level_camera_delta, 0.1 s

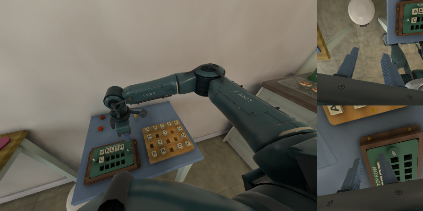R -141 414 275, 0 100 -1, 30 -1 -95, 32. L -411 215 117, -1 100 0, 100 1 -3, 44. Base. Camera 498, 0 65 76, 100 0 0

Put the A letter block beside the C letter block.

R543502537500500499500 L500500500 B500500500
